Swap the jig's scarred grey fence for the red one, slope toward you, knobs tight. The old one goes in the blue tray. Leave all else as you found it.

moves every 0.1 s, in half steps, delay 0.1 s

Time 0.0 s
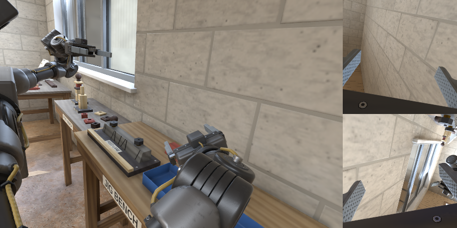C517 R514553369480507598412542479110e473570269 L429505442589507454546503589110e351528526

hold
R500496500 L500496500
R500488500e500488500 L500488500e500488500
R500474500e500474500 L500474500e500474500
R500460500e500460500 L498460501e500460500
R498450501e500452500 L498450501e500452500
R498440501e502446499 L500440500e499444498
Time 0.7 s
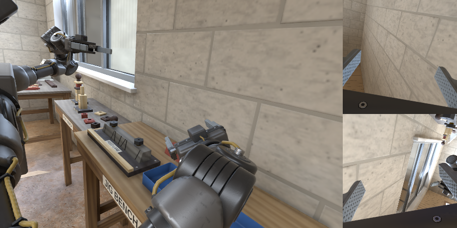C517 R514548369480507598412542479110e473565269 L429500442589507454546503589110e351524526

R500448500e502452499 L500448500e501450497
R500458500e500460500 L499458498e500458500
R500462500e500462500 L500462500e500462500
R500462500e500462500 L500464500e500462500
R500462500e500462500 L498464501e500462500
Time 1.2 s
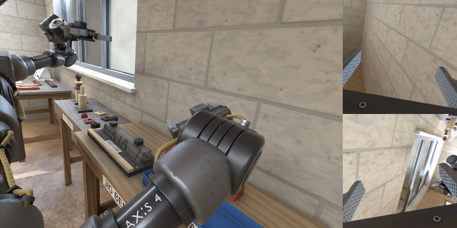C517 R514536369480507598412542479110e473554268 L429488442589507454546503589110e351512525

R499460498e500462500 L498460501e500460500
R500458500e500460500 L500458500e500458500
R500460500e500460500 L500460500e500460500
R498460501e500460500 L499462498e500462500
R500462500e500460500 L500462500e500462500
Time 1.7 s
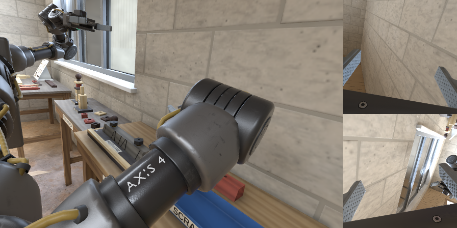C517 R514526369480507598412542479110e473544269 L429478442589507454546503589110e351502525

R500460500e500460500 L500460500e500460500
R500460500e500460500 L500460500e500460500
R500460500e500462500 L500460500e500460500
R500462500e500462500 L498462501e500462500
R500466500e498464501 L498466501e501466502
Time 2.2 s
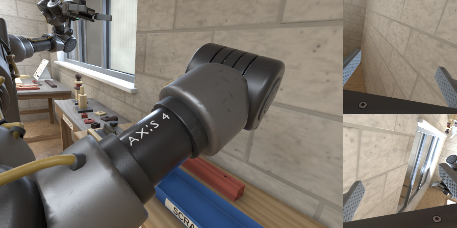C517 R514516369480507598412542479110e473534268 L429468442589507454546503589110e351492525

R498476501e497470499 L500476500e499472503
R498488501 Le499486503
L500498500
hold
hold
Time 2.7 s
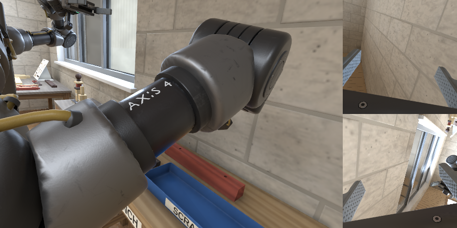C517 R514512369480507598412542479110e473528268 L429464442589507454546503589110e351487526

R495506503493502511500 L501510502506500501500
R487514510484504524500 L501524502512500504500
R476526522470510547500 L502548503521500508500
R468536532460516565500 L505568504529500513500
R462544537453522576500 L506584506537502517500
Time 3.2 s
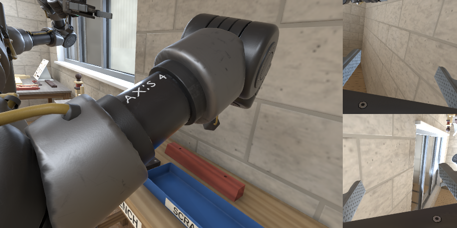C517 R511515371482516597404519479110e473528268 L429470443588515455546496589110e351487526

R460548539450528580500 L507592507542504519500
R459550540450536583500 L507596507542506519500
R459550537450544580500e522464512 L507598507542506519500
R458550538452550579500e531476528 L505598509541506521500e517474490
R459548537455554575500e542498549 L505596509541508521500e516468488
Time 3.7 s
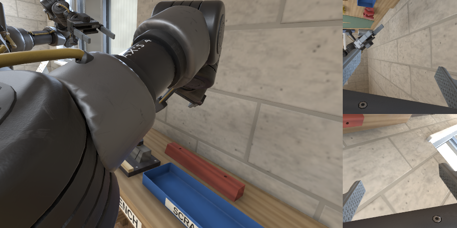C517 R501528381488546588414451514110e477521270 L431493444582543462552473581110e355486524

R459546537457560571500e551510567 L505594509541510521500e518464487
R459548537456566569500e554494572 L505596509541512521500e525464483
R461546536460570565500e553470571 L505594511540512523500e531464478
R458546535462574561500e554454577 L502596511538514524500e536468475
R458546535465578557500e553446587 L502594511538516524500e543472471
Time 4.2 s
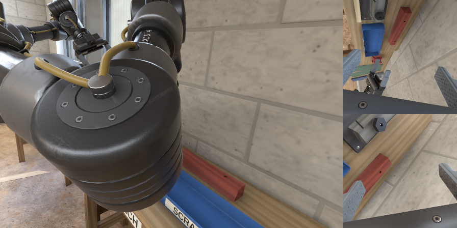C517 R491540390497570571476431568110e488518285 L433517447569568474565459564110e360478520

R460546534466582551500e553436601 L504592510536516525500e550472467
R460546534468588548500e549424613 L504594510536518525500e557476463
R459544532470590542500e540412626 L504592510535518526500e559478459
R457546533471594537500e529398639 L501592509533518527500e563484454
R459544532474594530500e513390647 L499588510531518528500e568496451
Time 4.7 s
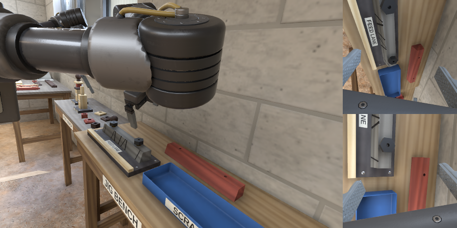C517 R480551399508588547555457572110e500502310 L433541449549586489582458539110e373472512

R462542530477594524500e495386651 L499584510530518526500e567496452
R465538526481588519500e480394646 L501576509526518524500e559498452
R474528518486568511500e472418616 L501556506518514517500e542502462
R481518512491546508500e474446577 L500536504512508512500
R490508504496524505500e484472536 L498516501506504506500
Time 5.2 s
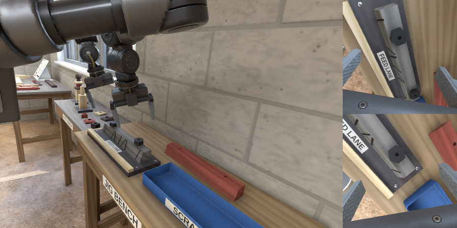C517 R473560406518596523595477522110e499477345 L434559451531595503593469519110e388471501

hold
R499502498500502500500
R500500500
hold
hold
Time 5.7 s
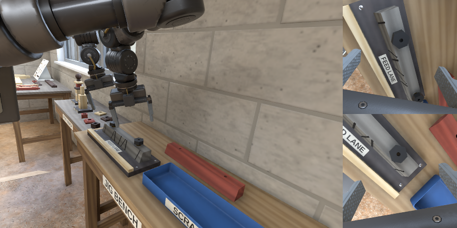C517 R472561406518596521596478516110e497473350 L434560451529596504594471517110e390472499

R500506504498500504460 L504508502500500504460
R502516508493500507460e499502510 L507518503499500510460
R507534515487500513460e496504521 L514534508497500518460
R512546523482500516460e500516531 L517546513496500524460
R512554528478500518462 L521556515494500529460
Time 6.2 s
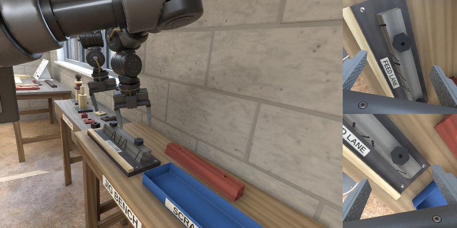C517 R472565408513598515597485517083e497474352 L435565452521598503596479518086e391475499

R511558526478500518500 L520560513496500531473
R509558518483500515500 L515558509497500525500
R507552512490500511500 L510552505498500515500
R503544505496500505500 L504544502500500507500
R499538503 L500540500
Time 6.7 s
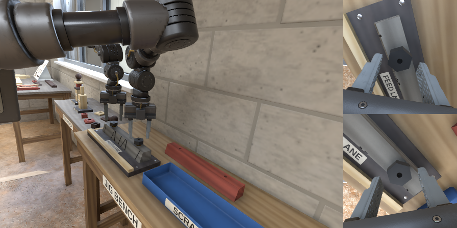C517 R475579413500600500598500518052e497484362 L439579455500600500598500518052e398485495

R497528499 L500530500
R498518501 L500520500
hold
R500502500 L500502500
hold
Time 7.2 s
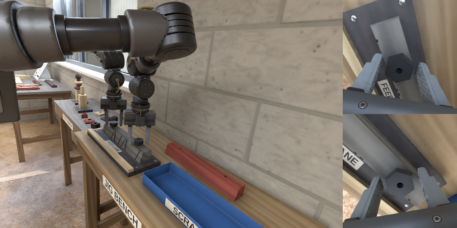C517 R475584413500600500598500518052e498489363 L439585455500600500598500518052e400490494

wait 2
R500500500500500500460 L500500500500500500460
R500500500500500500460 L500500500500500500460
R500500500500500500460 L500500500500500500460
R500500500500500500460 L498500501500500500460
R500500500500500500466 L500500500500500500466
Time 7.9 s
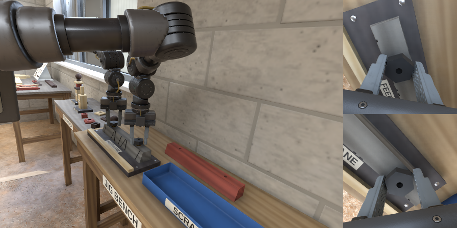C517 R475584413500600500598500518034e498489363 L439585455500600500598500518034e400490494

hold
R500500500500476500500 L500498500500478500500
R500498500500436500500e496486505 L500498500500436500500e498500501
R500498500500402500500 L500498500500402500500e498492501
R500498500500390500500 L500498500500390500500
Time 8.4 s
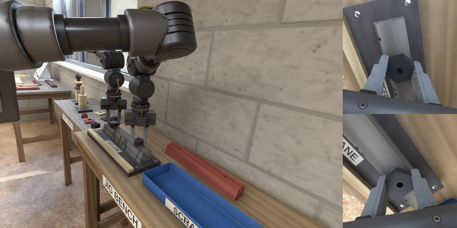C517 R475584413500600500593500536033e497488363 L439585455500600500594500535034e400491494

R500498500500388500500 L500498500500388500500e500500500
R500498500500388500500 L501498502500388500500e498494501
R500498500500386500500 L501498502500388500500
R501498502500386500500e494482506 L503498501500388500500e499502503
R501498502500386500500 L501496502500388500500e498492501
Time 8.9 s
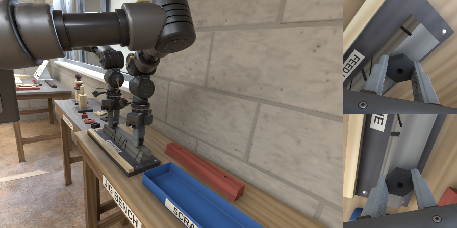C517 R475584413500600500525500597033e496484365 L439585455500600500526500597034e400490494

R501498502500388500500 L501496502500388500500
R501496502500386500500 L501496502500388500500e498498501
R501496502500388500500 L501496502500388500500e501494497
R501496502501388502500 L501496502500388500500
R501496502501386502500e491480505 L501496502500386500500e501498502
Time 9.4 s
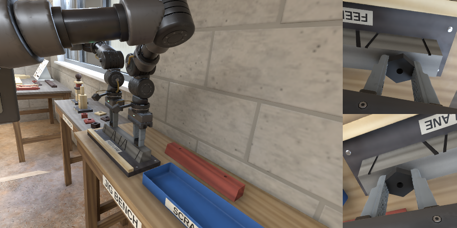C517 R475584413500600500434500575033e495481366 L439585455500600500436500577034e400490494

R501496502501386502500 L501496502500388500500e501492497
R499496503501386502500e501500497 L501496502500388500500
R499496503501388502500 L501496502500388500500e501494497
R499496503501386502500 L501494502500386500500e501494497
R499496503501388502500 L499494503500388500500
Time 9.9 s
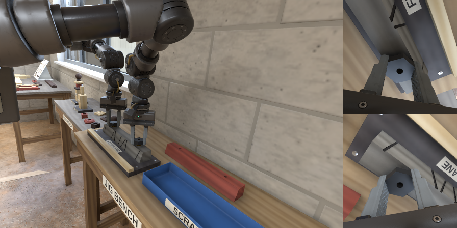C517 R475584413500600500401500488033e494479367 L439584455500600500400500491034e400490494

R499494503501386502500e504504495 L499494503500388500500e498494497
R499494503501386502500 L499494503500388500500e499488498
R499494503501386502500 L499494503500388500500
R498494501500386500500 L499494503500386500500e498494501
R498494501500386500500 L499494503500386500500e501492497
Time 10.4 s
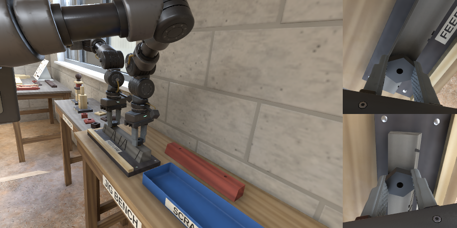C517 R475584413500600500453500412033e494478367 L439584455500600500450500413034e400490494

R498494501498410501500 L499494503500410500500
R498494501498452501500 L499494503500452500500
hold
hold
hold
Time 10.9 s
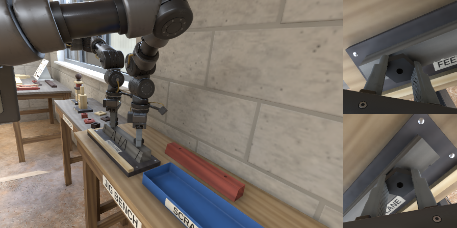C517 R475584413500600500512500401033e493476368 L439584455500600500508500400034e400490494

R498498501500500500500 L498500501500500500500
hold
hold
hold
R500500500 L500500500500500500500
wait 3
R498500501500500500513 L498500501500500500513
hold
hold
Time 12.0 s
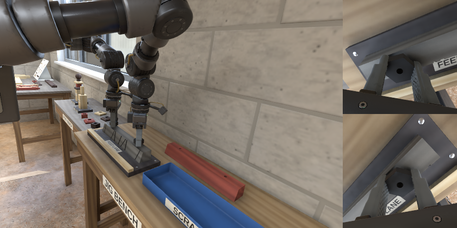C517 R475584413500600500512500401033e493476368 L439584455500600500509500400034e400491494

hold
L500500500
hold
R502498499500510500500 L500498500500512500500
R500496500498550501500 L500496500500550500500
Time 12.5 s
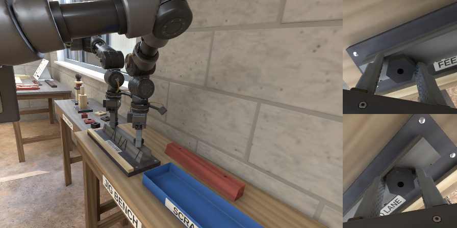C517 R475584413500600500512500401046e493476368 L439584455500600500509500400047e400491494

R500494500498590501500 L500494500500592500500
R498496501500612500500 L500496500500614500500e502476492
R499500498500616500500 L500498500500618500500
R500500500500618500500e506512494 L500500500500616500500e503472489
R500500500500620500500 L500500500500618500500
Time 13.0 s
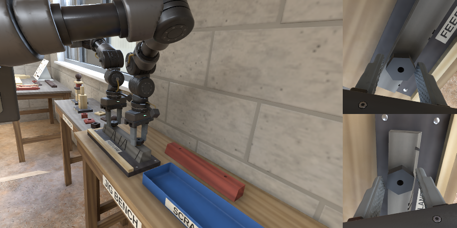C517 R475584413500600500437500422046e494479367 L439584455500600500434500425047e400487493

R500500500500618500500 L500498500500616500500
R499502498500616500500 L500500500500616500500
R500500500500618500500e504512495 L500500500500618500500e503476486
R500500500500618500500 L499500498500618500500
R500500500500618500500 L500498500500620500500
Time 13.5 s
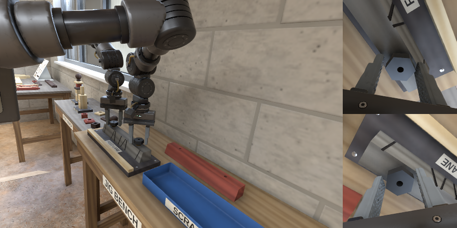C517 R475584413500600500401500512046e496483365 L439584455500600500401500516047e401481490

R500500500500616500500 L498500501500618500500e502474485
R500500500500618500500 L500500500499618498500
R500500500498618501500e502508499 L499500498500616500500
R500500500498618501500 L500500500500616500500
R500500500499616498500 L500500500500616500500e501494494
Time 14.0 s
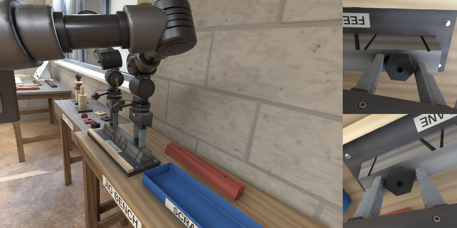C517 R475584413499600500458500591046e497486363 L439584455500600500461500592047e402475486

R499500498499616498500 L500500500500618500500
R498500501500618500500 L500500500500618500500e499504506
R500500500500616500500 L500500500500616500500
R500500500500618500500 L500500500500618500500e499504506
R500502500500618500500e500502500 L500500500500618500500
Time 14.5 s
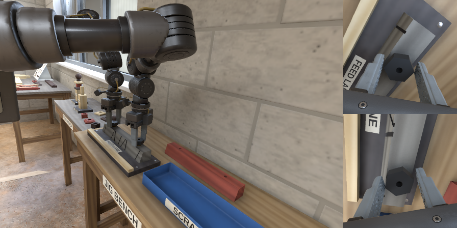C517 R475584413500600500553500585046e498489363 L439584455500600500557500582047e402474485

R500502500500618500500e498488504 L500500500500618500500e498500501
R498500501500618500500 L500500500500618500500e499502503
R498498501500618500500 L498500501500616500500e499504506
R500500500500616500500 L500500500500616500500e499504506
R500500500500608500500 L500500500500608500500
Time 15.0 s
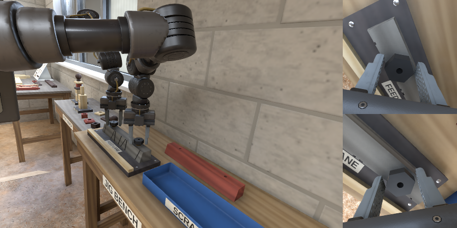C517 R475584413500600500600500500046e498490363 L439584455500600500600500497047e402474485

R500500500500568500500 L500500500500570500500
R499500498500528500500
hold
hold
R500500500501500502460 L500500500500500500460
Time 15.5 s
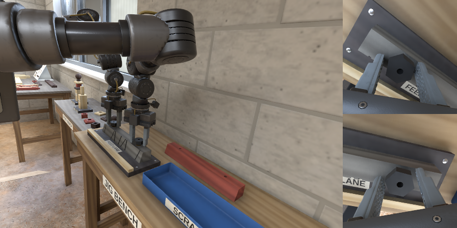C517 R475584413500600500592500460046e498492362 L439584455500600500590500457047e402474485

R500500500500500500460 L500500500500500500460
R500500500500500500460 L499500498500500500460
R500500500500498500490 L499500498500500500466
R500500500500498500490
R500500500500472500490 L499500498500472500500
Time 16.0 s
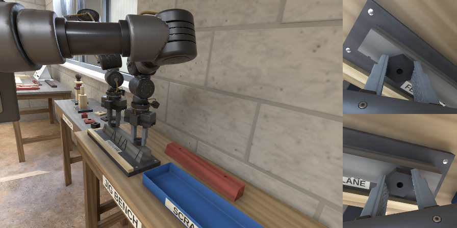C517 R475584413500600500592500461033e498492362 L439584455500600500590500457034e402474485

R500500500500430500500e496486505 L499498498500430500500
R500498500500396500500 L500498500500398500500
R500498500500384500500 L500498500500386500500
R500498500500382500500 L500498500500384500500
R500498500500382500500e494482509 L502498499500382500500
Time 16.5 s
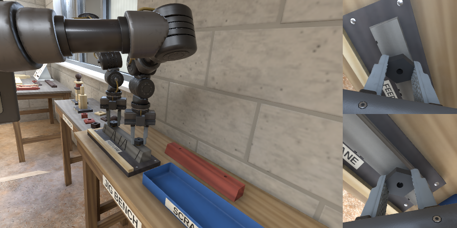C517 R475584413500600500596500529033e498490363 L439584455500600500597500524034e402477488

R500498500500382500500 L502498499500384500500
R500498500500382500500 L502498499500384500500e499520510
R500498500500382500500 L502498499500386500500
R501498502502384499500 L503496501499386498500
R501496502502382499500e495482503 L503496501499384498500
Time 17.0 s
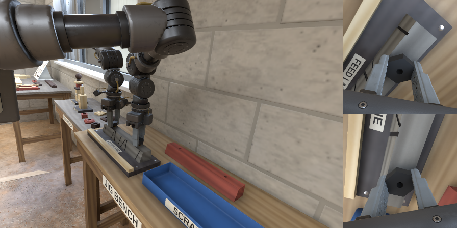C517 R475584413500600500527500596033e497486364 L439584455500600500534500594034e401483491

R501496502502382499500 L503496501499384498500
R501496502502382499500 L503496501499384498500e496516509
R501496502500384500500 L504496502499386498500
R501496502501382502500e493480504 L504496502499384498500
R501496502501382502500 L502496503499384498500e498506504
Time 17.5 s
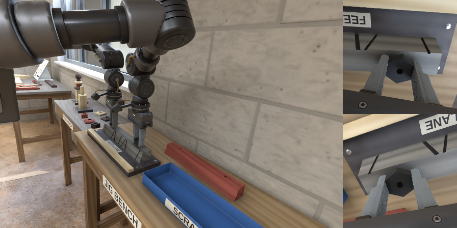C517 R475584413500600499433500574033e496483365 L439584455500600500440500580034e400489494

R501496502501384502500 L502496503500386500500e498494501
R499496503501384502500 L502496503500386500500
R499496503501382502500 L502494503500382500500e498496501
R499496503501380502500 L502494503500382500500e498494501
R499494503501382502500e503500493 L500494504502386499500
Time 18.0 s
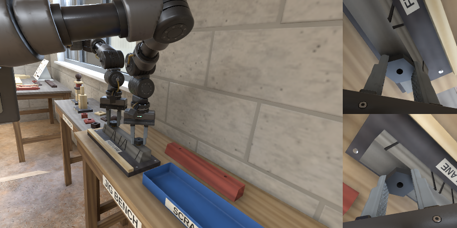C517 R475584413500600500401500483033e494478367 L439584454500600500400500494034e400490494

R499494503501382502500 L500494504500386500500e499490498
R499494503501384502500 L500494504500386500500
R499494503501384502500 L499494503500386500500e498496501
R499494503501384502500e505504492 L499494503500386500500e499492498
R498494501500384500500 L499494503500386500500e499488498
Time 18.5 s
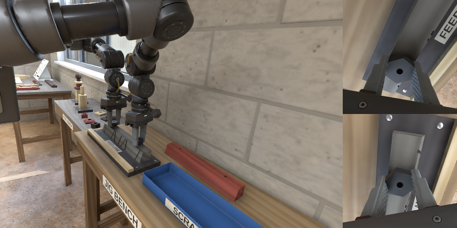C517 R475584413501600500462500408033e493477367 L439584455500600500449500414034e400490494

R498494501498410501500 L499494503500412500500
R498494501498452501500 L498494501500452500500
hold
hold
R497498499500500500500 L497500499500500500500
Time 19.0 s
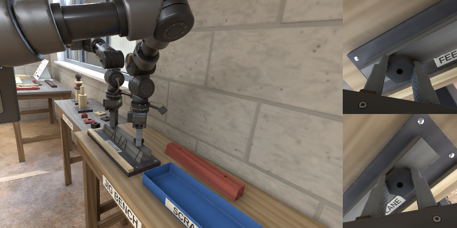C517 R475584413500600500511500401033e494478367 L439584455500600500497500400034e400490494

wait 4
R498498501500500500513 L497500499500500500513
hold
hold
R499500498 L500498500
hold
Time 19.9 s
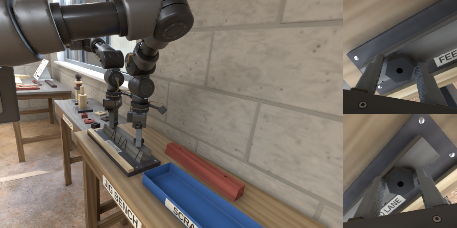C517 R475584413500600500512500401046e494478367 L439584455500600500497500400047e400490494

hold
R500498500498522501500 L500500500500522500500
R500496500498564501500 L498496501500564500500
R499496503500598500500 L498494501500598500500
R500498500500614500500 L500496500500614500500e503472489
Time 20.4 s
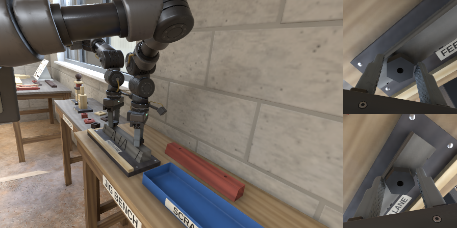C517 R475583413500600500484500401046e494478367 L439584455500600500471500404047e400489494

R500498500500616500500 L500500500500616500500
R501500497500620500500e504510495 L500500500500620500500
R500500500500618500500 L500500500500620500500
R498500501500616500500 L500500500502616499500e503474486
R498500501500618500500 L500498500500618500500
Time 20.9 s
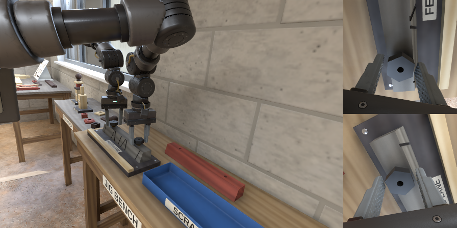C517 R475583413500600500409500459046e495482365 L439584455500600500404500473047e401483491

R500500500500618500500 L500500500500618500500
R502500499500618500500 L500500500500618500500e504476483
R500500500500618500500 L499500498500618500500
R500500500500616500500e502510499 L500498500500616500500
R500500500500618500500 L497500499500618500500
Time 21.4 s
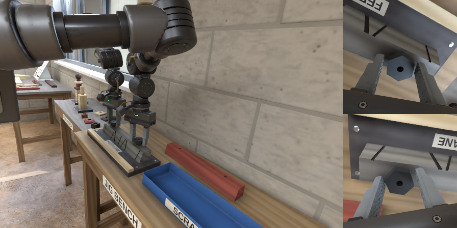C517 R475583413500600500417499555046e497486363 L439584455500600500426500567047e402477488

R500500500498618501500 L498500501500618500500
R498500501498618501500 L500500500500618500500e500492496
R500500500498618501500 L503500501500618500500
R500500500499618498500e502508499 L500500500500618500500e500500500
R499500498499620498500 L500500500500618500500
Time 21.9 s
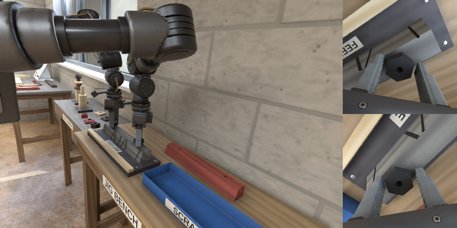C517 R475583413499600500502500600046e498489362 L439584455500600501517499599047e402474485

R497500499500618500500e498490504 L497500499498618501500e498500504
R498502501500618500500 L500500500500618500500e499502503
R501500502500616500500 L500500500500616500500
R500500500500618500500e502510499 L500500500500618500500e499504503
R502500499500618500500e500500500 L500500500500618500500
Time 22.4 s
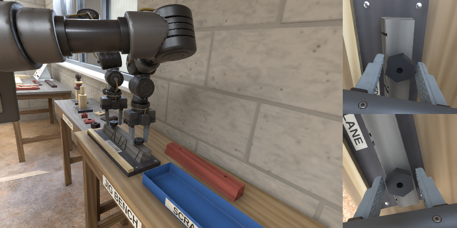C517 R475584413500600500586500552046e498490363 L439584455500600500592500539047e402474485

R499500498500618500500e498486504 L500502500500618500500e498504504
R498500501500618500500 L500500500500618500500e500500500
R498500501500598500500 L498500501500598500500
R500500500500556500500 L500498500500556500500
hold
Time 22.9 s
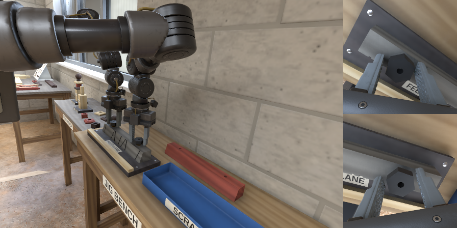C517 R475584413500600500593500463046e498489363 L439584455500600500586500450047e402474485

hold
hold
R498498501500500500460 L498500501500500500460
R500500500500500500460 L498500501500500500460
R500500500500500500460 L500500500500500500460
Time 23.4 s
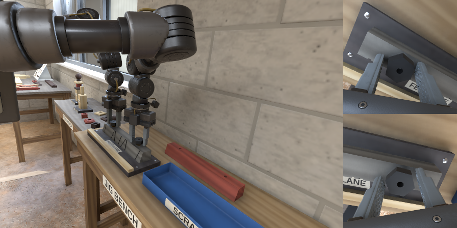C517 R475584413500600500592500460040e498490363 L439584455500600500585500447047e402473484

R500500500501500502466
L500500500500500500466
hold
R500500500500494500500 L500500500500494500500
R500500500500460500500 L500500500500460500500
R500500500500418500500e498488501 L500500500500418500500
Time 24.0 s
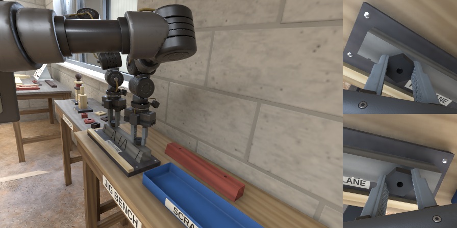C517 R475584413500600500592500461033e498490363 L439584455500600500585500448034e402473485

R500500500500390500500 L500500500500390500500
R500500500500382500500 L500500500500382500500
R500498500500380500500e494482506 L500498500500380500500
R500498500500382500500 L500498500500382500500
R500498500500382500500 L500498500500382500500
